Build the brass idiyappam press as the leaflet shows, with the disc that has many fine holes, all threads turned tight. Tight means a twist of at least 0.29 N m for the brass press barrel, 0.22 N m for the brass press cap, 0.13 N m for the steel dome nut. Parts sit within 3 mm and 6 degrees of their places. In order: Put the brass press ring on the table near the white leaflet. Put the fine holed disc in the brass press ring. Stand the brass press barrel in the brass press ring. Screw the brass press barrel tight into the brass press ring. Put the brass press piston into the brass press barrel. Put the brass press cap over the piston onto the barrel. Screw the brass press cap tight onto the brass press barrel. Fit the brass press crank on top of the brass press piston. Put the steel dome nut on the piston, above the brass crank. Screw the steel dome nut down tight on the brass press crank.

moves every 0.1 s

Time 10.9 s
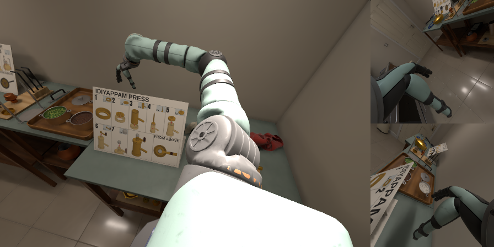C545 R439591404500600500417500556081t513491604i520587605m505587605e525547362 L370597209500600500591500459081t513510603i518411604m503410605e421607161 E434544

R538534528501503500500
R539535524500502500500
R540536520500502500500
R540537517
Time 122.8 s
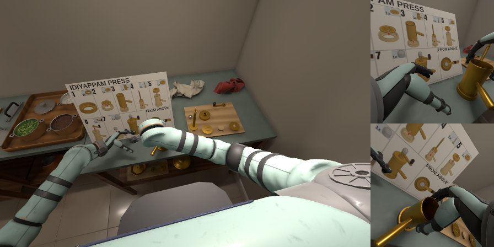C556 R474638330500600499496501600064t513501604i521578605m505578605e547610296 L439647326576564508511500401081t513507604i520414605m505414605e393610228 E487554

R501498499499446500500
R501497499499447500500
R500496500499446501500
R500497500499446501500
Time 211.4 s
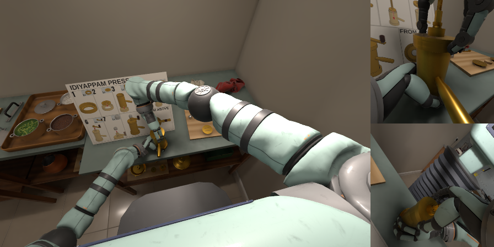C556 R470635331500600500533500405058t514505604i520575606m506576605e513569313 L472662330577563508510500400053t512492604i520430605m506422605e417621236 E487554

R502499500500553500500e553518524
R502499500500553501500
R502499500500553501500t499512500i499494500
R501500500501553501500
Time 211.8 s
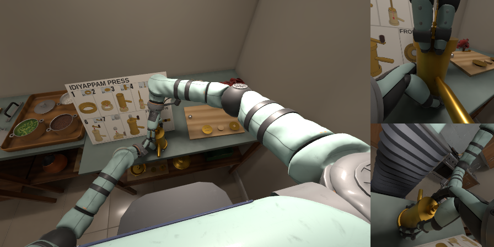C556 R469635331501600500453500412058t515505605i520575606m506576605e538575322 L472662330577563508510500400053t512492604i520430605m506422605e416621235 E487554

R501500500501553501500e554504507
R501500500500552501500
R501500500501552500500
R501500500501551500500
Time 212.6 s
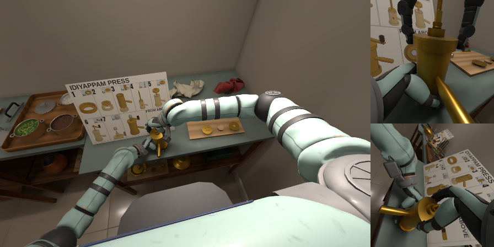C556 R469636331501600499413501550058t513504605i520575605m506575605e564581321 L472662330577563508510500400053t513492604i521430605m506422605e416621236 E487554

R500499500501553500500 Lt502473495
R500499501502554500500
R500499501502554499500
R501499501501553499500e457530473
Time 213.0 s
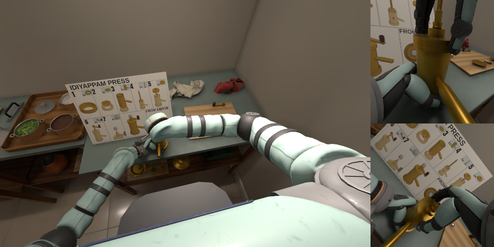C556 R469636331499600499477501597058t513503605i520574606m506574605e552595313 L472662330577563508510500400053t513492604i521430605m506422605e416621236 E487554

R501499500501548499500
R500499500502539499500
R501499500502526498500
R502499500501512499500
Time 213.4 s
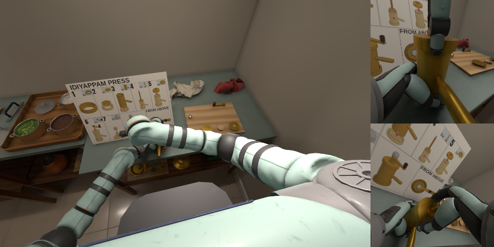C556 R470636331500600500528500596058t512503605i520574606m506575605e537605300 L472662330577563508510501400053t513492604i521431605m506422605e417621236 E487554

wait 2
Rt501511500i500497500m500496500
Rt500504500i500499500m500498500
Rt500499500i500501500m500501500
Rt500499500i500501500m500501500
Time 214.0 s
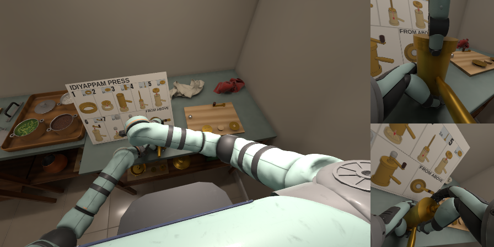C556 R470636331500600500528500596061t513501604i520575606m506576605e536606299 L472662330577563508510501400053t513492604i521430605m506422605e417621236 E487554

Rt500498500i500502500m500502500
Rt500498500i500503500m500503500
Rt500496500i500505500m500506500
hold
Ri500503500m500503500
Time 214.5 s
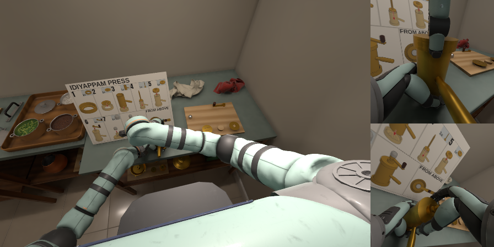C556 R470636331500600500528500596071t512497604i520580606m506582606e536606299 L472662330577563508510501401053t513492604i521430605m506422605e417621236 E487554

hold
R501498500500499500500
R501498500500489500500
R501498500500476500500
R502499500500463500500
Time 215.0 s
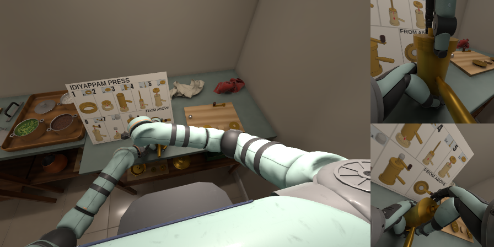C556 R469635331500600501511499599072t512497604i520581606m506582606e541603304 L472662330577563508510501401053t513492604i521430605m506422605e417621236 E487554

R502499500499453500500
R502499500499447500500
R502498500499446501500e539464526
R502498500499446501500
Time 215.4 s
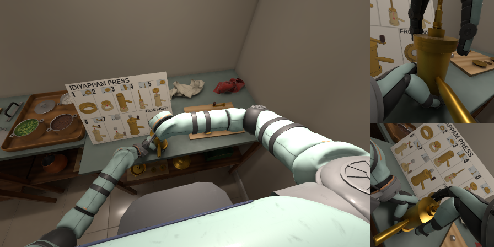C556 R469636331501600501439500579072t512497604i520581606m506582606e558589317 L472662330577563508510501401053t513492604i521430605m506422605e416621236 E487554

R502498499499446500500
R501498499499448500500
R501498501498451501500
R501498502499452501500
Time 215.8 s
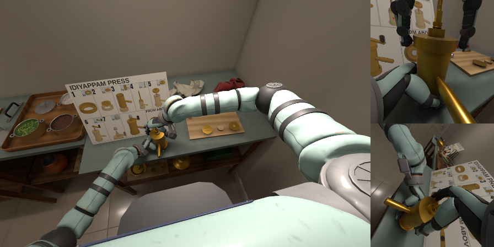C556 R470636330502600500401501512072t513497604i520581606m506582606e563574324 L472662330577563508510501401053t513492604i521430605m506422605e416621236 E487554

R500497502500452501500
R500498501499451501500
R500498499498448501500
R500498498499447500500
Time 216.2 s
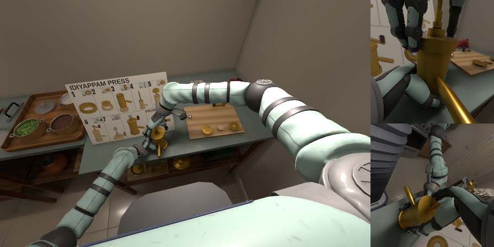C556 R470636331500600500420500440072t512497604i520581606m506582606e553574324 L472662330577563508510501401053t513492604i521430605m506422605e416621236 E487554

R500498499500447500500
R500498499500447500500
R500499499500447500500
R501499499501447500500
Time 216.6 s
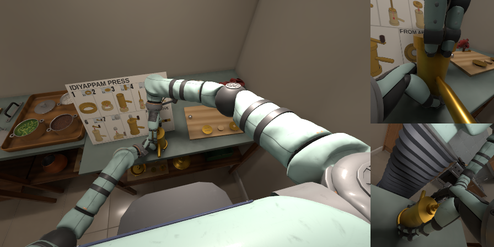C556 R469636331499600499489499401072t512497604i520581606m506582606e530573320 L472662330577563508510501401053t513492604i521430605m506422605e417621235 E487554

R501498500501446499500
R502498500502447499500
R502499499502447499500
R502499500502446499500
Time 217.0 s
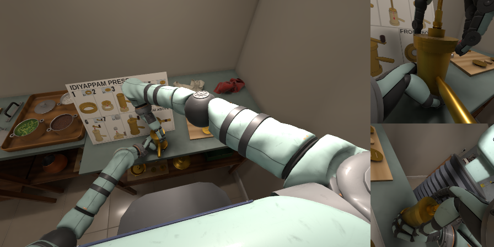C556 R470636331499600499565500424072t512497604i520581606m506582606e510571309 L472662330577563508510501401053t513492604i521430605m506422605e417621236 E487554

R502498500502447499500e497495500
R502498500501447500500e506491510
R502499500500447500500
R502499500500448500500
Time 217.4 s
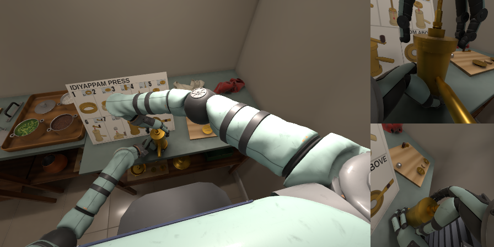C556 R470636331500600499600500496072t512497604i520581606m506582606e512569312 L472662330577563508510501401053t513492604i521431605m506422605e417621236 E487554

R502499499501448500500e523506514
R501499499501453500500
R501499499500463500500
R501499500500476500500
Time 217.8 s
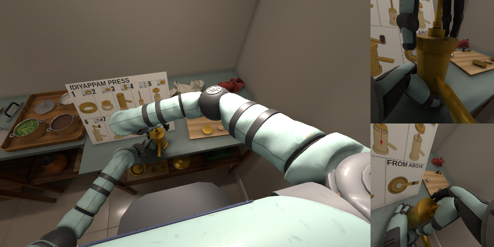C556 R470635331500600500579500562072t512497604i520581606m506582606e522573317 L472662330577563508510501401053t513492604i521430605m506422605e417621236 E487554

R501499500500490500500
hold
hold
Rt500503500i500498500m500498500
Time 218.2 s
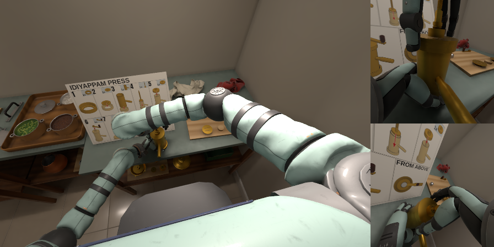C556 R470635331500600500573500569072t512497604i520581606m506582606e524574317 L472662330577563508510501401053t513492604i521430605m506422605e417621236 E487554

Rt500505500i500496500m500496500
Rt500505500m500496500
Rt500505500i500496500m500495500
Rt500501500i500496500m500495500
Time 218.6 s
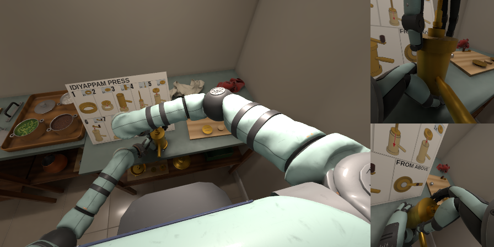C556 R470635331500600500573500568062t513502604i520576606m506576606e524574317 L472662330577563508510501401053t513492604i521430605m506422605e417621236 E487554

Rt500499500i500496500m500495500
Ri500496500m500500499
Ri500496500m500501500
Rt500505501i500499500m500498500
Rt500509501i499498500m500495500
R501499499500502500500t500513500i499496500m500494499
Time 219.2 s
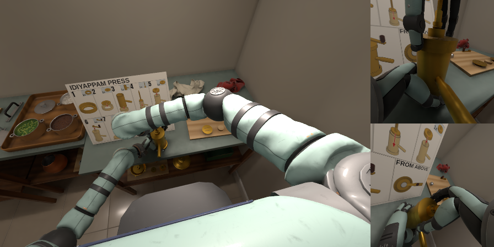C556 R470635331500600500573500568059t513502605i520574605m506575605e524574317 L472662330577563508510501401053t513492604i521430605m506422605e417621236 E487554

R501499499500512500500i499495500
R502499500500525500500
R502499500500538500500t501510500
R501499500500548500500
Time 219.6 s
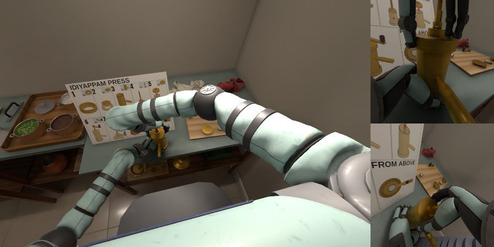C556 R470636331501600500596500529058t512503605i520574605m506575605e517570315 L472662330577563508510501400053t513492604i521431605m506422605e417621236 E487554

R501499500500552500500
R501499499500553501500
R501499499500553501500
R501499500500553500500
